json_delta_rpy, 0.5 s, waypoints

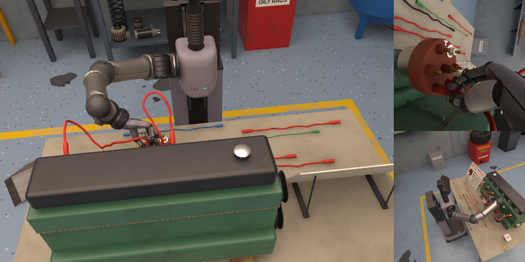R 554 -199 280, 53 24 -81, -50 86 -7, 5, tips 15 34 104, 23 50 105, 6 53 105, -8 36 47. Base. Camera 1290 -86 1102, -69 4 -72, 9 99 -4

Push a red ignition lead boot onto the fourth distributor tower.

{"arm": {"position": {"x": -0.2, "y": 0.2, "z": 3.0}, "rotation": {"roll": 0.1, "pitch": -0.3, "yaw": -0.1}, "grip": 0.35, "thumb": {"thumb_x": -2.1, "thumb_y": -16.1, "thumb_z": 0.7}, "index": {"index_x": -3.0, "index_y": 11.0, "index_z": 0.6}, "middle": {"middle_x": -0.9, "middle_y": 5.2, "middle_z": 0.1}, "ring": {"ring_x": 0.1, "ring_y": -2.7, "ring_z": 9.2}}, "base": {"forward": 0.0, "left": 0.2, "turn_left": 0.0}}
